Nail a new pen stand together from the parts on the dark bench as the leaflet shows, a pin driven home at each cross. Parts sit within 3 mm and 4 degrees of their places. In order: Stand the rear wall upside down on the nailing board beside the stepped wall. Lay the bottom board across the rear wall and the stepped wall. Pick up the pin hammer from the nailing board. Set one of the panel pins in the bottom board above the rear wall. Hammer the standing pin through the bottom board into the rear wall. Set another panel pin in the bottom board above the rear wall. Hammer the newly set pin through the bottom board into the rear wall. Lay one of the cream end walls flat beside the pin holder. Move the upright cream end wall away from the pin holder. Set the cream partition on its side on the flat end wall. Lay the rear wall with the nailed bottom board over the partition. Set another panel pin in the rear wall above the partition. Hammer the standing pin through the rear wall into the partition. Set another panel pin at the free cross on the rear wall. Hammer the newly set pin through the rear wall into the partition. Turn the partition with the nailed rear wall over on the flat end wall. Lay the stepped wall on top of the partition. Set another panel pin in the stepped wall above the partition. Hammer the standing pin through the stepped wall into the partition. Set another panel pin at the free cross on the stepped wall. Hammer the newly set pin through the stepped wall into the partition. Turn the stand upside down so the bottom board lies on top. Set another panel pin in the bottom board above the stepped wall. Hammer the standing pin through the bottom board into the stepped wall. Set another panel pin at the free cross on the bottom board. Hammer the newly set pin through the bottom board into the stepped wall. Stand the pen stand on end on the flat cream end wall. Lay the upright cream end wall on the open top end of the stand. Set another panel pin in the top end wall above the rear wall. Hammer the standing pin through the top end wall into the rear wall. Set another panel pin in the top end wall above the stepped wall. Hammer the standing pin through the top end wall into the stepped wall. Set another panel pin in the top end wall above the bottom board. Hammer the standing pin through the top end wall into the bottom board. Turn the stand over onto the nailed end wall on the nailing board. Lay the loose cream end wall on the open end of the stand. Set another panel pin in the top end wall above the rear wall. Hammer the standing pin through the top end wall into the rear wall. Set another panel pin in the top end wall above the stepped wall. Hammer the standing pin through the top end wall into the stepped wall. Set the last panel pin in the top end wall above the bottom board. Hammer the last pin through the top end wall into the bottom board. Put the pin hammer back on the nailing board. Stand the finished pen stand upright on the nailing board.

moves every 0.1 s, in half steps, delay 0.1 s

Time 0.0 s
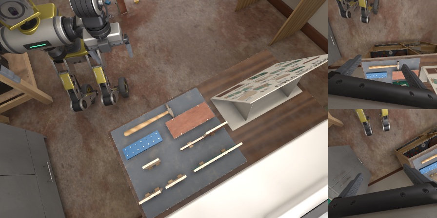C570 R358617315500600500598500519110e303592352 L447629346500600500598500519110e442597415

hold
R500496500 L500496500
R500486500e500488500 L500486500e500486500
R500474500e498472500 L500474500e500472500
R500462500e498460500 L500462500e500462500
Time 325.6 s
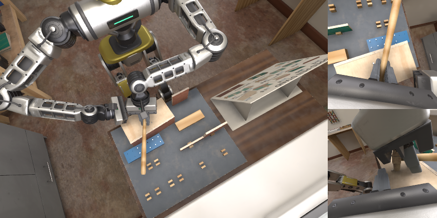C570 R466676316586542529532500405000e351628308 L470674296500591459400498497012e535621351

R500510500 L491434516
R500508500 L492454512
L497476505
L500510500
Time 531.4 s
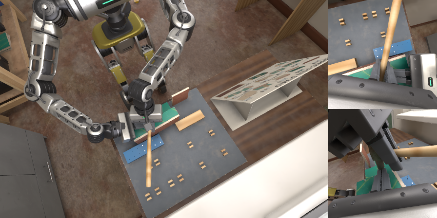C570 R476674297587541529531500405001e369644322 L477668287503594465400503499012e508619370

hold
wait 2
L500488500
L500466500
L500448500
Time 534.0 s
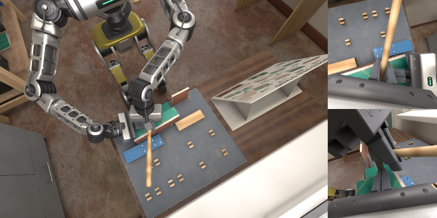C570 R476674297587540529531500405001e369644322 L477667287503593465400502498012e509618371

L502512500
hold
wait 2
L502488500
L502466500
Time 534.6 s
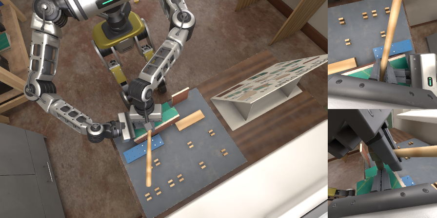C570 R476674297587541528531500405001e369644322 L477668287503594465400502498012e508618370

L500450500
L498452502
L500470500
hold
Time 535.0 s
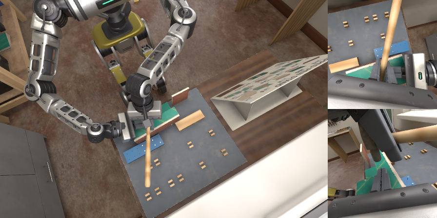C570 R476674297587540529531500405001e369644322 L477660288503593465400502498012e509614370

hold
hold
R500496500
R500492500
R500490500
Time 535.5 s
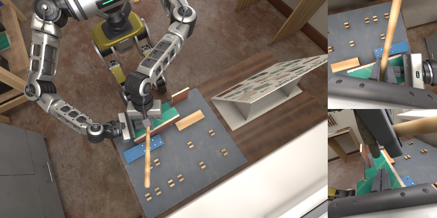C570 R476674297587541529531500405001e369644322 L477658287503593465400502498012e509613370

hold
hold
hold
R502502498500500502500
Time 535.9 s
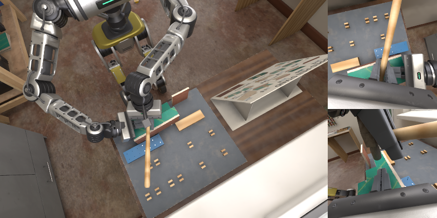C570 R476672297587541529531500405001e369643322 L477658287503594465400502498012e509613370

R503506495503500504500
R504508497503500504500
R500508500
R500506500
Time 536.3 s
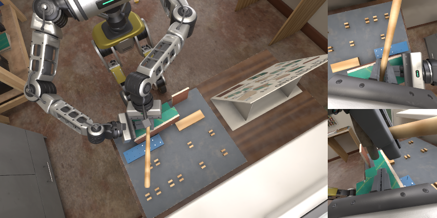C570 R476674297586542529531502405001e370643322 L477658287503594465400502498012e509613370

hold
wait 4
R500506500
hold
L500510500
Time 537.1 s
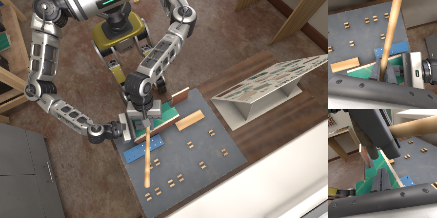C570 R476674297586542529531502405001e370643322 L477658287503594465400502498012e509613370

L505566497
L509606494e497562505
L504524497
L496442501
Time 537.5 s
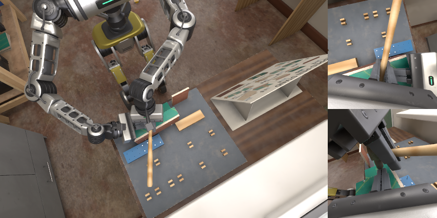C570 R476674296586542528531502405001e370643322 L478668287502594465400502498012e508619371

R500506500 L501496494
L504572499
L502524502
L496434503
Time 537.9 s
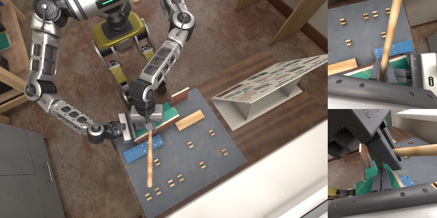C570 R476674296586542528531502405001e370643322 L477668287502594465400502498012e508619370

L495442497
L496492501
L502540500
L504542497
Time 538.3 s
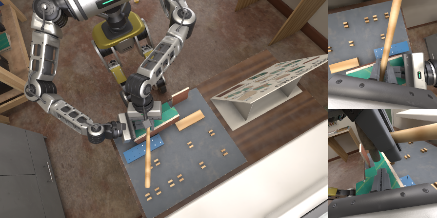C570 R476674297586542529531502405001e370643322 L477661287503593465400503498012e508616370

L502530500
L500520500
L500512500
hold
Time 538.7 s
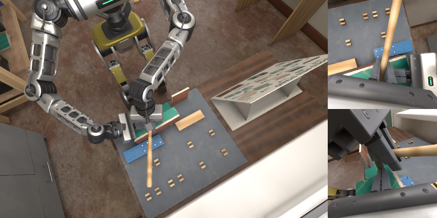C570 R476674297586542529531502405001e370643322 L477668287503594465400502498012e508619370

hold
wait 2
L500488500
L498466500498500500500
L498450500
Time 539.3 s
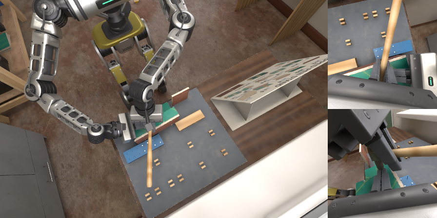C570 R476674297586542529531502405001e370643322 L477667287503594465400502498012e508619370

L498452502
L500470502
L498488500
L500498500
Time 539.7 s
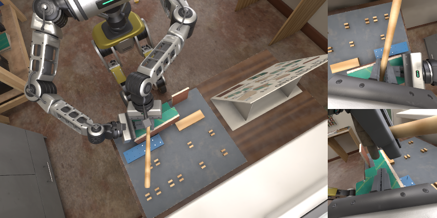C570 R476674297586542529531502405001e370643322 L477658287503593464400502498012e509614370

hold
L500504500
L502522498
L504542497
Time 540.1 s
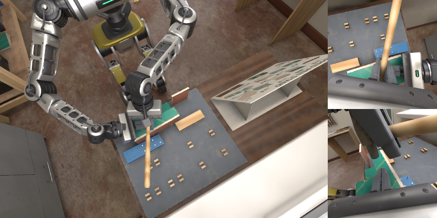C570 R476674297586542529531502405001e370643322 L477658287503593464400502498012e509614370

L504544497
L504536497
L502524498
L500516500
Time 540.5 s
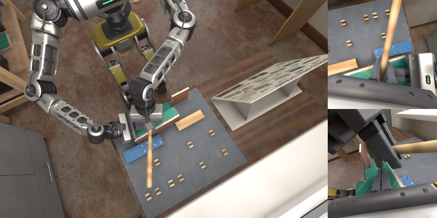C570 R476674297586542529531502405001e370643322 L478667287503593464400502498012e509619371

L500512500
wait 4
R500502498500500500500
hold
hold
hold
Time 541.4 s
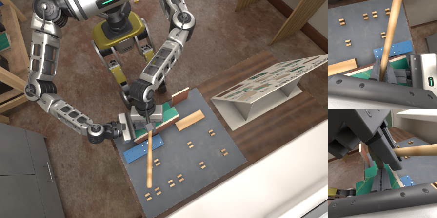C570 R476674297586542529531502405001e370643322 L477668287502593464400502498012e508619371

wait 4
R500502500500500500510
hold
hold
R502502498
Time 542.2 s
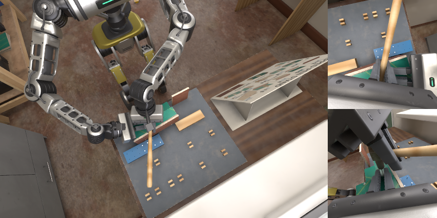C570 R476674297586542529531501405011e370643322 L478669287503593465400502498012e509619371

hold
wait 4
R500498502
R500496502500500502500
hold
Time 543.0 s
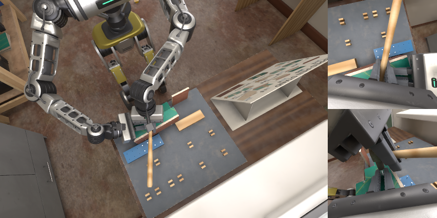C570 R476674297586542529531502405011e370643322 L478669287503593465400502498012e509619371

hold
hold
L500486498
L502472500
R498500500 L507462503
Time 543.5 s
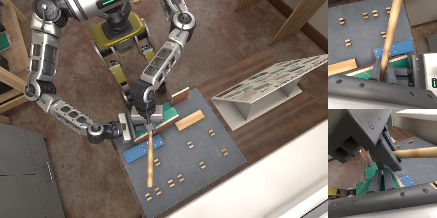C570 R476673297586543529531502405011e370643322 L478668287503594465400502498012e509619371

L514462509
L528462517
L542460526
L551458532
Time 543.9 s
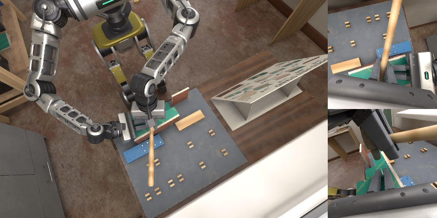C570 R476673297586542529531502405011e370643322 L481660289503593464400502498012e513615372

L556456536
L547462529
L533474520
L515486511502500500500
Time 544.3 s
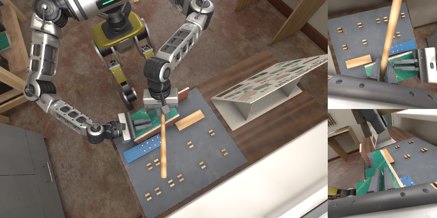C570 R476673297586542529531502405011e370643322 L492652295503593464400502498012e524612378

L505494503
hold
hold
R500488500498500502500 L517494513
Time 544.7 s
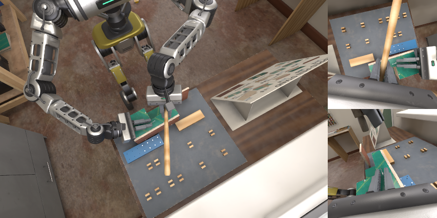C570 R476673297586542529531502405011e370643322 L494650297503594465400502498012e526611379

R502476502497498507500 L536488527
R503480504491496518500 L558480543
R503492505486494533500 L570478555
R503496504480492545500 L575476560
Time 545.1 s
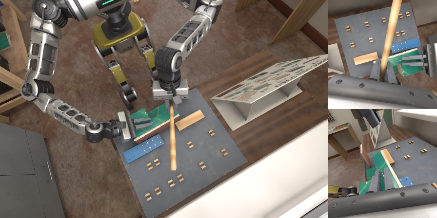C570 R476670297583548529533501405011e370639320 L500648302503593464400502498012e532611384

R505496503477492549500 L573476557
R502498502476492552500 L556480546
R500500502476492554500 L539488531
R500504500476492554500 L519494514
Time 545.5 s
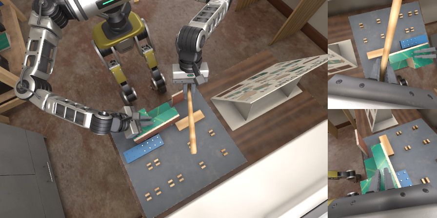C570 R477670298559577523538499408011e379627315 L515643314503593464400502498012e544610396

R500510502476492554500
R500512502476490554500
R502510500477492549500
R502506500482494540500
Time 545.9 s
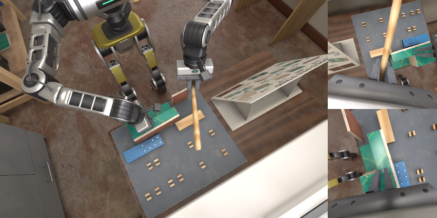C570 R477671298522597510544499410011e396616314 L517643315503593465400502498012e545610398

R500504500486494529500
R500502500491496516500
R500500500
hold
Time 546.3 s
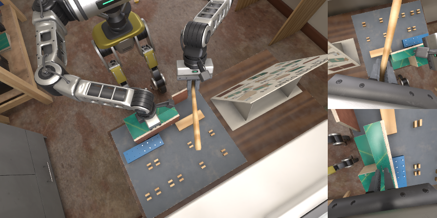C570 R477672298500600500548500412011e408612316 L518643315503593465400502498012e545610398

hold
R500512502
R498522502
R498522500
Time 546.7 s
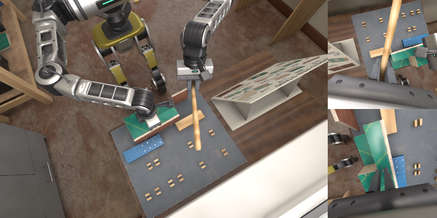C570 R477673298500600500548500412011e408613316 L517643315503593465400502498012e545610398

R500514500
L500498502
R500504500
R500504500502500500489
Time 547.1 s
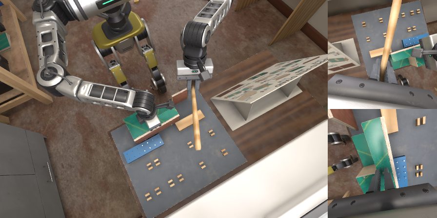C570 R477676298500600500548500412011e408614316 L517643316503593465400502498012e545610398

hold
R500506500500500500500
hold
hold
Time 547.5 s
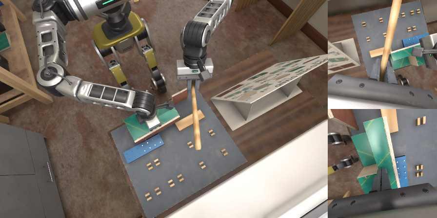C570 R477676298500600500548500412001e408614316 L517643316503593465400502498012e545610398

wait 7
R500486500
R500466498
R492454491500504492500
R478458482503506483500
